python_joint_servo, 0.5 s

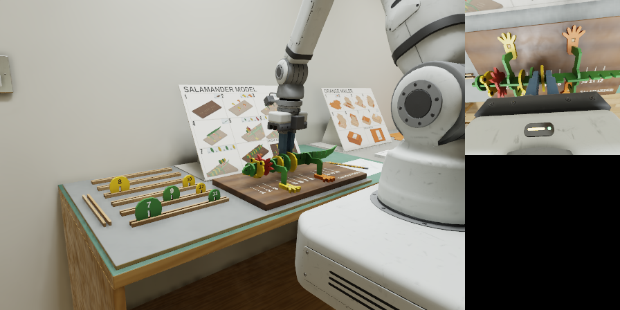R joints 17 24 125 0 30 -16, 464 -121 91, 1 0 -100, -2 -100 0, 14. Torso joints 546. Base. Camera -97 521 293, 76 -61 -24, -62 -78 2
arm.servo_j([0.294, 0.427, 2.184, 0.009, 0.524, -0.283])
arm.gripper.move(0.014)
torso.move(0.546)
base.move(0.000, 0.000, 0.000)

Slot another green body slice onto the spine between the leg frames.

arm.servo_j([0.199, 0.303, 2.190, 0.008, 0.641, -0.337])
